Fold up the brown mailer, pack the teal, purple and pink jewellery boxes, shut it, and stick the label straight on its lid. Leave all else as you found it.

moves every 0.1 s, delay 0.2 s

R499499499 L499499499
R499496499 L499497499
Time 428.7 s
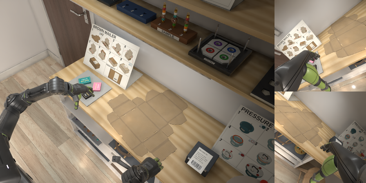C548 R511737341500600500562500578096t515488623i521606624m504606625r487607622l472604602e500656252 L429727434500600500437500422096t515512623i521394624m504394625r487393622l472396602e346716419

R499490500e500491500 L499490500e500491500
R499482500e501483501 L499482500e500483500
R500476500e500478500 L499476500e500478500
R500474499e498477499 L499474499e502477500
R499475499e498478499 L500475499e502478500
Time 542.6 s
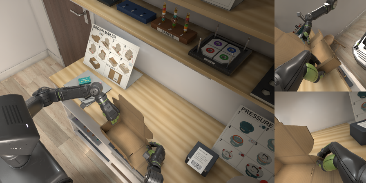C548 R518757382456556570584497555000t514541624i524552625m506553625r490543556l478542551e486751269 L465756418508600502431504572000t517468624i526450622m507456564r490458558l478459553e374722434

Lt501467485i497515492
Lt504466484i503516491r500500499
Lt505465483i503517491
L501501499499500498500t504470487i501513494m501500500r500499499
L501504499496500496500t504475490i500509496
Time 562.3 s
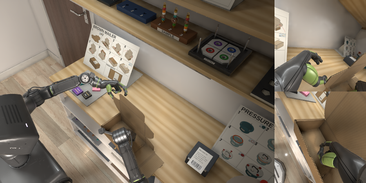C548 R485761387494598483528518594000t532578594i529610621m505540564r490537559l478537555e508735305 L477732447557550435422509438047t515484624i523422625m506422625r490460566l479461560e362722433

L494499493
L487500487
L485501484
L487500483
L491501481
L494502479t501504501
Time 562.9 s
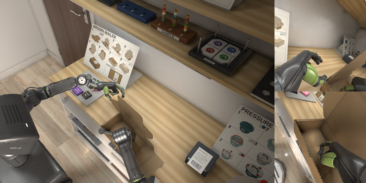C548 R485761387494598483528518594000t532578594i529610621m505540564r490537559l478537555e508735305 L472732442558550435422509438045t515482624i523422625m506422625r490460566l479461560e354722432

L498503477t501505501
L503504478
L507503479t501505501
Ri497485504 L510500481500499500500t500502500
L512497483500497500500t501493499i500503500m500503500r500500499l500500499
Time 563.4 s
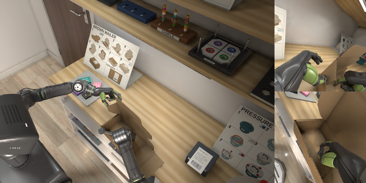C548 R485761387494598483528518594000t532578594i529609621m505540564r490537559l478537555e508735305 L471734431557550435422509438046t515483624i523422625m506422625r490460566l479461560e351722431

L512495487500495500500t501485497i500506499m500506499r500500497l500500497
L511494491500494500500t502477495i499510498m500510497l501500497e506500502
L510494494501494499500t502478495i499511498m500510497r500500497e505501501
Ri498485504 L509494495502495498500t503479494i499512498m500510498r500500497l501499498
L508495495502496498500t502487496l501500498
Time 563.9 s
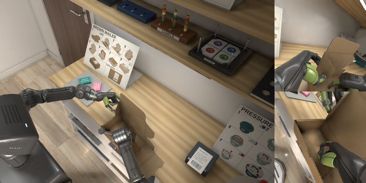C548 R485761387494598483528518594000t532578594i528610621m505540564r490537559l478537555e508735305 L476733425562550439427509433024t515469622i523429624m506430623r490460563l479461557e354723432

L507495496502497498500t502488496i500511498m500509498r500500497l500500498
L506494496501497498500t502489496i500511498m500509498r500500497l500500498
L505495496500499499500t503488496i499510498m500508498l500500498
Ri498486504 L503496497500501500500t503488496i499508498m500506499r500499497l500499498
L503496497499502501500t503487495i499508498m500506499l500499498
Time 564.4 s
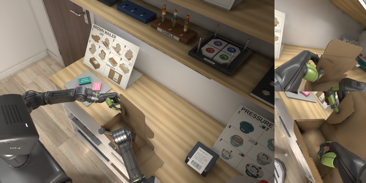C548 R485761387494598483528518594000t532578594i528608622m505540564r490537559l478537555e508735305 L480731424567550445431512428001t514457620i523441623m506441621r490460559l479460553e356726430

L503496497498502501500t503486495i500509498m499507499
Ri499488504 L503496496498502501500t504485494m499508497r499499499l500499499
Ri500489503 L503496496499502501500t504484494i499510497m499508497
Ri500490503 L503497496t504483493m500509497r500498499
Lt504482493i498510497
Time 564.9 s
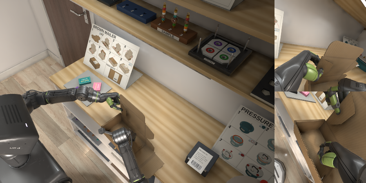C548 R485761387494598483529518594000t532578594i527607623m505540564r490537559l478537555e508735305 L480731424564550442430509430001t514457621i523442624m505442623r490459557l478459551e358724431

Ri501491503
Lt504481492i499511496m500510496
Ri501491502
Ri502494501
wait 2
Ri502494502 L507497500t505477488i497514494m499512494
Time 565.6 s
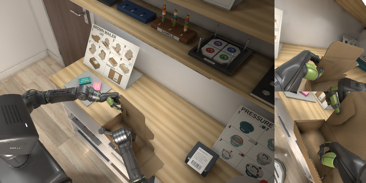C548 R485761387494598483529518594000t532578594i528607622m505540564r490537559l478537555e508735305 L480731424564550442429509430000t514458622i524442624m507443624r490457556l478459551e358724431

Ri502495502 L511497503t506475487m499513493
L513497505t506474487i497515494m499513494
Ri503495502 L512497506i498516494
R498511495 L508497503t505474487
Ri504494501 Li498516493m498513493
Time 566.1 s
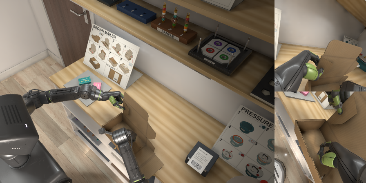C548 R486761386494598483530518594000t532578594i527609622m505540564r490537559l478537555e508735305 L484731427564550441429508430000t515457622i523442625m508444624r490457556l478459551e362724432

Ri504495501
Ri504494501 Lt504477489i497515494m497511494
L501496499t503484493i498511496m498508496
L500495500t502490496i499507497m499505497
Ri504493502 L498495500t501496499i500503499m501502499
L497494501t500501500i500499500m501499500
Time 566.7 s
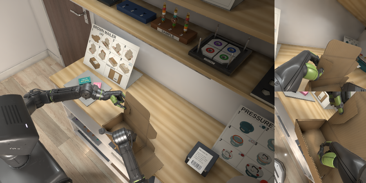C548 R486761386494598483530518594000t532578594i528610621m505540564r490537559l478537555e508735305 L485731427564550441429508430001t515458622i523442625m506444624r490457556l478459551e362724432

Ri504492503 L497494502t501502500i500497500m501497500
L497496502501500499500t501499499i500499500m501499500
L496498501t501500499i500498500m501498500
Ri504493503 L496498501t501505500i500494500m501494500r500501501l500501501
L496498502t501511501i500490500m500490500r500503503l501502503
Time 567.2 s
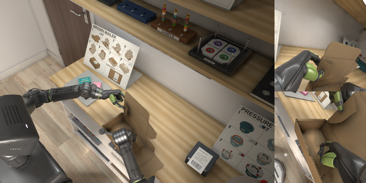C548 R486761386494598483530518594000t532578594i529610621m505540564r490537559l478537555e508735305 L483729427564550442429510430010t514464623i523438626m508439625r490457556l478459551e360723433

Ri504493502 L496498503t502511501i500492500m498492501r500502506l501502505
Ri505495502 L493498505500502500500t502514501i500494500m498493501
R497509496i504494502 L489498509499505500500t501513500m499496500r500500503
R498501498i505494501 L486500517499507501500t500509500i500497500m500495500r500500502l500500502
R499491500i505494501 L483499522500507501500t499501500m500497500r500500502
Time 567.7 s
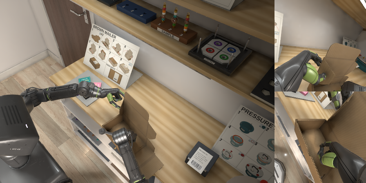C548 R486761386494598482530519594000t532578594i529610622m505540564r490537559l478537555e508735305 L479728430561550439426509434039t516482624i523428625m507428625r490460562l479461556e357721433

R498477496496499501500i503495501 L472494517500505500500l500500502
R497464489500499500500i498501500 L461490506t499495500i500502500m499502500r500500503l500500502
R496458483504498499500i496504499 L466492492504502503500t500492499i500504499m499504499r500500502
R499458481507497498500i496505499 L477498483509503506500t500495500i500504500m500504500
R511472476508495499500 L485502479510504508500t500499500i501500500m500500501
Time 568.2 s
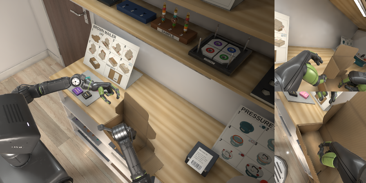C548 R484748383494598482528519594000t532578594i531606623m505540564r490537559l478537555e511731308 L464726436556552436422509438036t515479624i523428625m506428625r490460565l479461559e345715433

R524488470508493500500 L486503480510504508500t501493499i500504499m500503499r500500499l500500499e489484502
R531498465509492501500 L485503480511504508500t500498500i500504500m500504500r500500501l500500501e490483502
R534502462509492501500 L484502479511504507500t500498500m500505500
R535505463508492501500 L484502479510504507500t499499501i500502501
R535507466508492501500 L485503479510504508500i500504500m500504500
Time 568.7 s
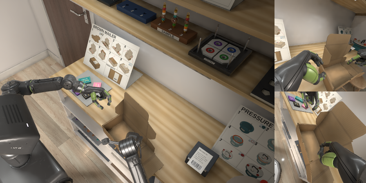C548 R497741367496600498516503599000t532578594i529610622m505540564r490537559l478537555e516726280 L455728425543571445416509446025t515474624i524433625m506433625r490460566l478461560e338707433

R537512469506494501500 L490504478511504508500t500497500i500505500m500505500
R538516471504496501500 L496505476512504508500t500496500i500505500m500505500
R538518473503496501500 L509506474514502508500t500496500i500505500m500505500
R535517475503496500500 L520507472515501508500t500496500i500505500m500505500
R522511485 L526508470516500508500t500496500i500504500m500504500
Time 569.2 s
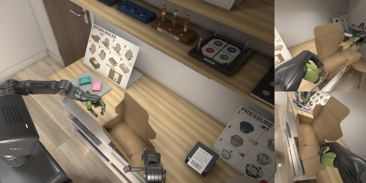C548 R519749350495600508504492600000t532578594i529610622m505540564r490537559l478537555e512713250 L453733412527589463412507453013t515469624i524440625m506440625r490460566l478461560e343707435

R507504495 L527508471516500508500t500496500i500505500m500505500
R500500500500500500500 L528508473515500508500t500496500i500505500m500505500
L530510476514500507500t500496500i500505500m500505500
L536512484511499505500t500496500i500504500m500504500
L539513492508498504500t500496500
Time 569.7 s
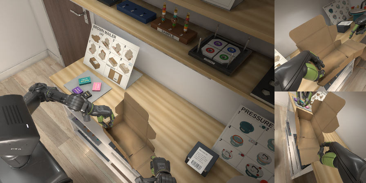C548 R523751347495599509503491600000t532578594i529610622m505540564r490537559l478537555e511710246 L469739399513598488411507455000t515463624i524447626m506448625r490460566l478461560e377716437

L526509497t500496500
Lt500496500
R498498500 Lt500493497i499505498m500504498r500500499l501500499
Lt502481492i497510496m499509495r500500497l501500497
L499499500t502478490i497512495m499511494
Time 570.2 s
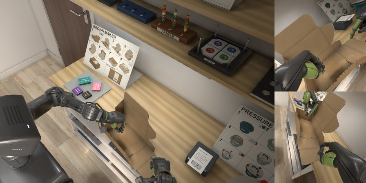C548 R523751347495599509503491600000t532578594i529610622m505540564r490537559l478537555e511710246 L478742398511599494411506454000t515459624i524449626m506449625r490460566l479461560e391718433

Lt501488496i498506498m499506497r500500497l501500497
R498499499 L499499500501500500500t500497499i499502499m500501499r500500497l501500497
R497498499 L499499501t500500499i499500500m499500500
Lr500500497l500500498
Lr499499498l499499499
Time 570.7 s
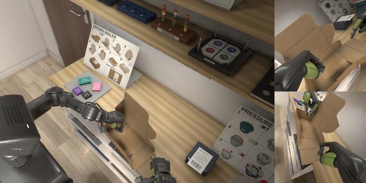C548 R523751347495599509503491600000t532578594i529610622m505540564r490537559l478537555e511709246 L478742398511599494412507454000t515458623i524449626m506450625r491460561l480461555e391718433

hold
Li500502499
L502505502500501500500r500499500
L509518507500503500500t500497500r500499501
L511529509500504500500i499502499m500501499l501500501e494508498
L505533507e491510497
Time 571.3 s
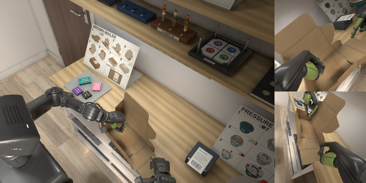C548 R523751347495599509503491600000t532578594i529610622m505540564r490537559l478537555e511709246 L481747400510599494410506456000t515459623i524450625m506450625r490459560l478460554e391719433

L499532505e489513496
L497529503e490513495
L497525502e492510496
L498518501
L499511500
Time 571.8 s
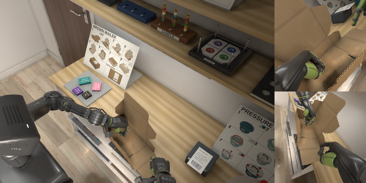C548 R523751347495599509503491600000t532578594i529610622m505540564r490537559l478537555e511709246 L482763402511599494410507458000t515458624i524450625m506451624r490458561l479460555e386725430

R499499500 Lt501487495i498507498m500506498
Lt503475488i496513494m499511494r500500499l500500499
Lt504468483i495516492m498515492r500500498l500499498
Lr500499497
R504507502 L497509500l500499498
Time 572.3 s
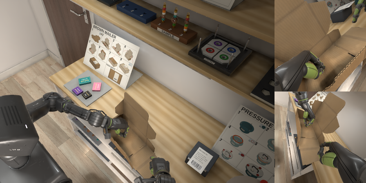C548 R522751347495599509503491600000t532578594i529610622m505540564r490537559l478537555e511709245 L482763402511599494410508458000t515455623i524451625m506453623r490458560l479459554e386725430

R513522505 L497510500r500499498l500499498
R523527513500501500500 L497511499m498512493r500499498
R529519527499501500500
R528510539499499500500
R520509544500497502500
